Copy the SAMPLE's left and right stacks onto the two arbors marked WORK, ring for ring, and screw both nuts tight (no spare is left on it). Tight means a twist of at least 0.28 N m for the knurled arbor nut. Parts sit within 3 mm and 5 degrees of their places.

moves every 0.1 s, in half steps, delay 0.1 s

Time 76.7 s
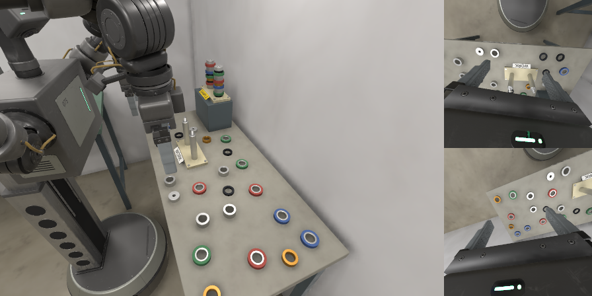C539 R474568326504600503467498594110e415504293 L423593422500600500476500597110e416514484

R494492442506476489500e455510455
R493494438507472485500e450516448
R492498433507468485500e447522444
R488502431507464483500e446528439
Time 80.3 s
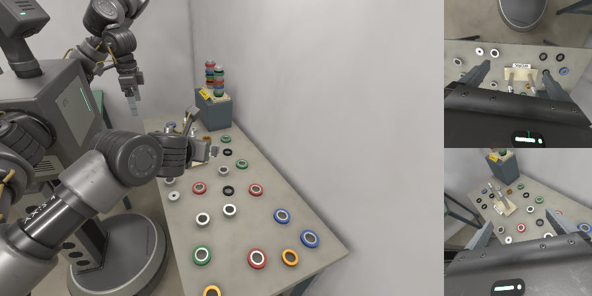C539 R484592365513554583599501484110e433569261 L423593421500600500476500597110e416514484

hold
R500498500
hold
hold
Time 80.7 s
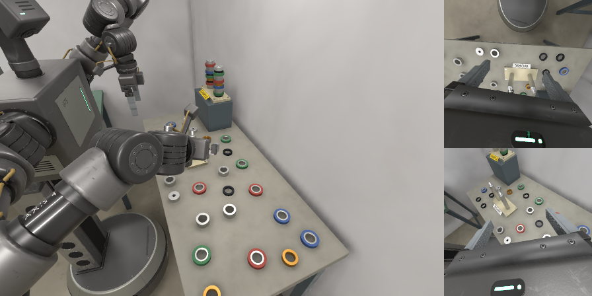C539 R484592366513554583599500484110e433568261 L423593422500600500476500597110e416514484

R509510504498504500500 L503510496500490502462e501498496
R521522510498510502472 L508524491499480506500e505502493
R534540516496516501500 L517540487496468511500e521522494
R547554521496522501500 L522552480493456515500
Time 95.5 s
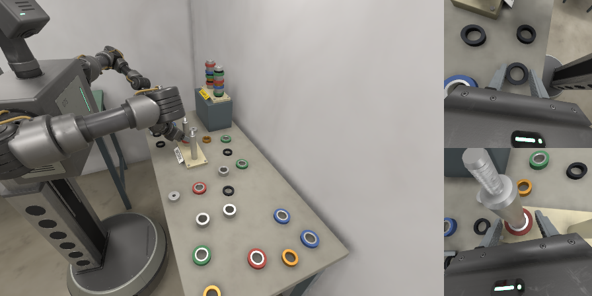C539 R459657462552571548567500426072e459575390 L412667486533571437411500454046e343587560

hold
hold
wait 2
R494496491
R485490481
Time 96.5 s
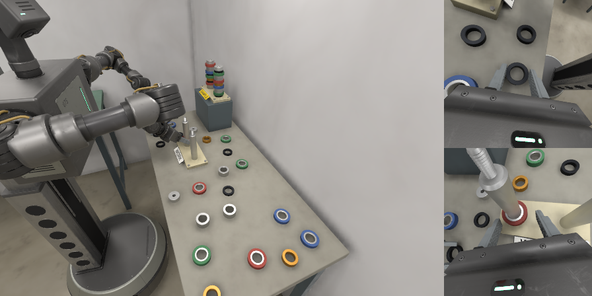C539 R454654454552571548567500426072e459570389 L412667486533571437411500454046e343587560

R508496402500508500500e497448491
R519500396498510500500e501450484
R530504392498512500500e511468472
R536506393500512500500e525488452
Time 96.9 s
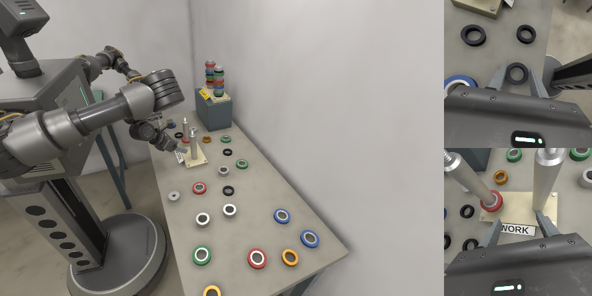C539 R456653433555570545563500422072e460561385 L412667486533571437411500454046e343587560

R537506395500510500500e526488446 L502492498
R539508395498510500500e528490438 L507480495
R541506398498512500500 L516466491500498500500
R541506398500512500500 L525456484
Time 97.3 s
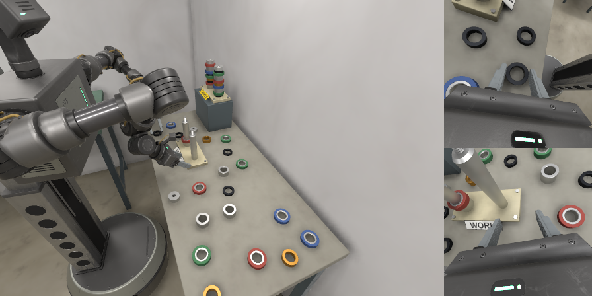C539 R465654410559570540557500418072e467559371 L413664485533571437411500454046e343587560

R541506398500510500500 L537446476500496500500
R541506396500510500500 L548438468500494500500
R541504398500510500500 L555436467500492500500
R538504401500510500500 L553438467500492500500e559482499
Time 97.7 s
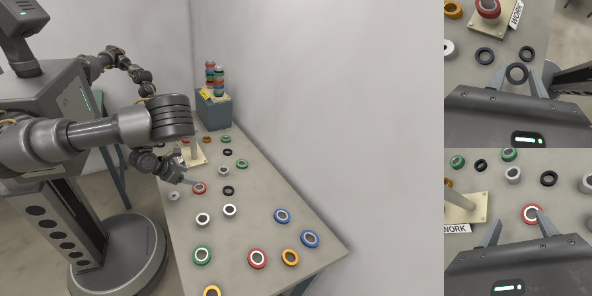C539 R472655391561571536551500414072e473565344 L420654481535571438413500451046e349586560

R536502401500510500500e443580252 L553438467500490500500
R537500399500508500500e410574270 L553436467500490500500
R537498395500508500500 L555436467500490500500
R533498394502510500500 L554436469500490500500
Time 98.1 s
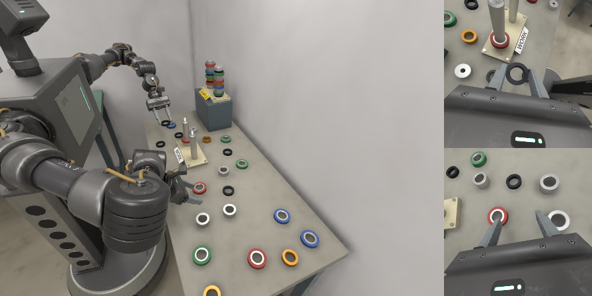C539 R481656370563571530544499410072e463580294 L432640474539571441416500445046e362581559

R533494396502510498500 L556436470498488500500
R531496396500508498500 L556438470498488500500
R531496396500508498500 L556444472500490498500
R529496396500510500500 L554452473502492498500
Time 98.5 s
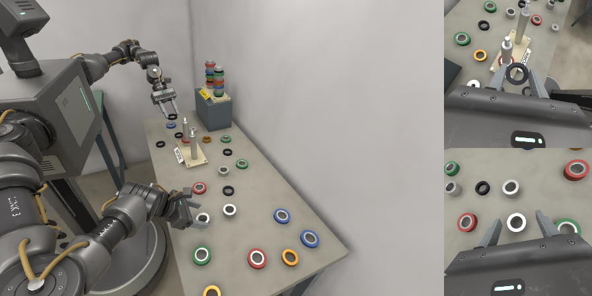C539 R488656344566571525537500407072e434586262 L445625466544571444422499438046e380574555

R527498395500510500500 L549468476500492500500
R523498394500510500500 L542484481500494500500
R522496392500510498500 L535500486500496500500
R519496394500510498500 L528510491500496500500
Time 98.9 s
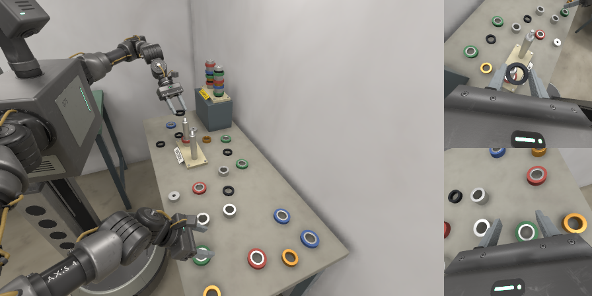C539 R494655321567571521529500404072e417583252 L455620461546571447425500434046e391570550

R519498398500510500500 L519520495e516504493
R516498409500508500500 L511526496500498498500
R510498433500506500500 L504526499
R506500456500506500500 L500524500
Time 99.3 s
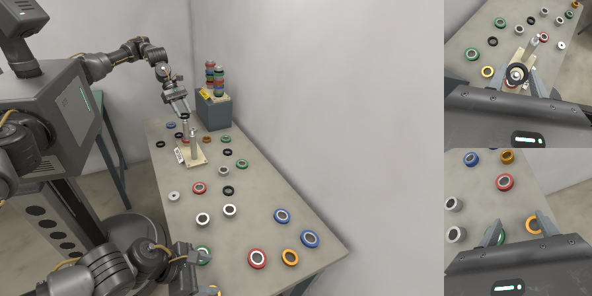C539 R498655300569571516523500403072e407581248 L459624460548571448426500433046e393573549

R502500478 L498516502
hold
R500500500
hold
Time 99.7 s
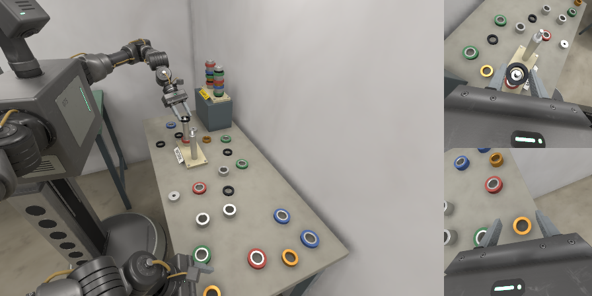C539 R498655296569571515521500402072e405581248 L459627460548571448426500433046e393574549

R500502500500500500494 L500500500
R500514498 L500504500
R498530498 L498508502
R498540500 L498514502
R498540500 L498520500
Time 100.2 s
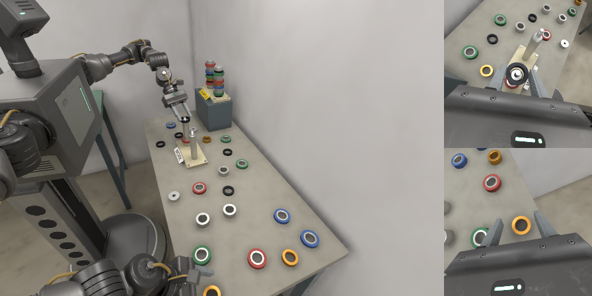C539 R498659296569571515521500402066e407582248 L459628460548571448426500433046e393575549

R500534500 L500530500
R500526500 L500542500
R500516500 L500560500
R498508500 L500572500498500500500
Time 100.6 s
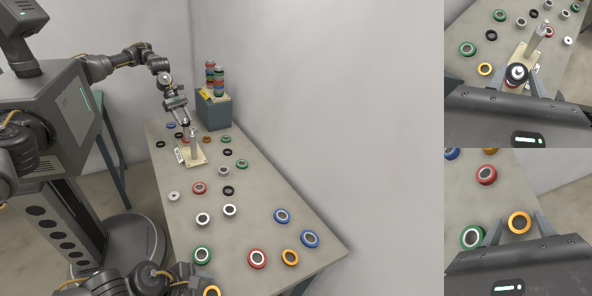C539 R498666296569571515522500402066e409583249 L459634460548571448426500433046e393579549

L500570500
R500500500500500500472 L500560500
L498544500
L500526500e501512496
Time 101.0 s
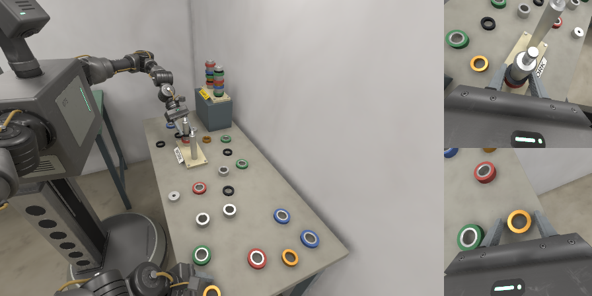C539 R498667296569571515522500402063e410584249 L459649460547571447426500433046e393589549

R500500500 L500514500
L500508500500500500515
hold
L500500500
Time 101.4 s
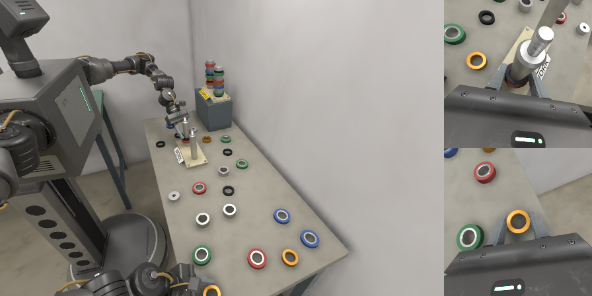C539 R498667296569571515522500402047e410584249 L459653460548571447426500433054e392592548

hold
hold
hold
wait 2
R499490504 L493496505
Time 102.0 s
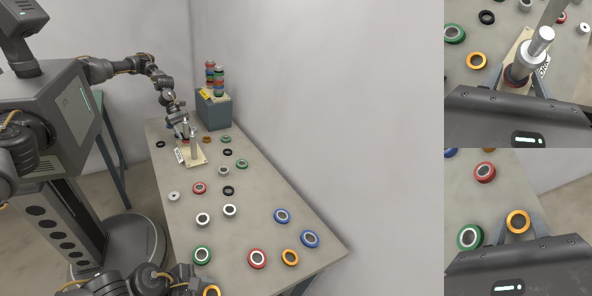C539 R498667296569571515521500402047e410584249 L459653460548571448426500433061e393591548

R499476508 L488494512
R498462520 L482492521
R498454536500498500500 L479494527500498500500
R496446564500494500500 L476496530
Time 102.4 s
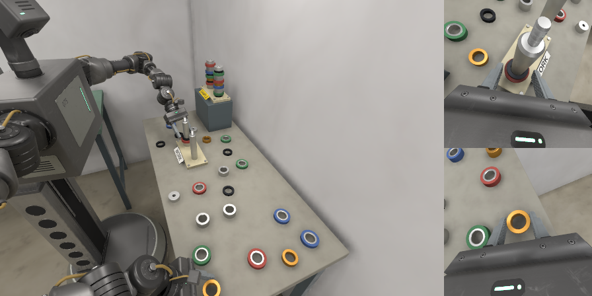C539 R498660300569571515522500402047e409582249 L455652464548571448426500432061e388590551

R494444588500492500500 L476500532500496500500
R492448600500492500500 L477508537500494500500
R489452608500490500500e568492529 L476512540500494500511
R488458610500490500500e583484537 L476512542500492500500
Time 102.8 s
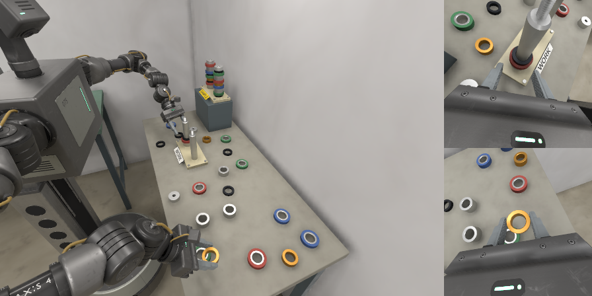C539 R496649320568571520528500404047e419582253 L450653472550571450429500430061e378590555

R488458612500490500500e593484549 L476510542500490500500
R484464611500490500500e596486562 L476508542500490500500
R484466611500490500500e606474574 L476504540500492500500
R484468609500490500500e606462590 L480504531500494500500
